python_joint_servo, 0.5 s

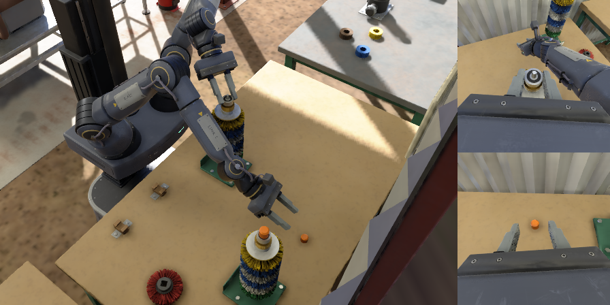R joints -40 63 -52 83 -55 -17 -106, 726 -95 805, 83 13 -54, 16 -99 0, 52. L joints 34 17 90 110 116 -49 50, 436 0 1042, 70 -38 -60, -48 -88 0, 31. Torso joints 345. Base. Camera 971 -731 1894, -37 52 -77, 81 59 0
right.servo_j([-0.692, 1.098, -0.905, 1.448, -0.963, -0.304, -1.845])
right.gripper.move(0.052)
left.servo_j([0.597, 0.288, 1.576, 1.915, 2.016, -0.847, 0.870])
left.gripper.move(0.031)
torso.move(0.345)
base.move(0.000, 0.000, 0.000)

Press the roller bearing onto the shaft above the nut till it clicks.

right.servo_j([-0.691, 1.092, -0.901, 1.447, -0.972, -0.299, -1.841])
left.servo_j([0.602, 0.284, 1.574, 1.925, 2.011, -0.833, 0.878])
left.gripper.move(0.019)
torso.move(0.344)
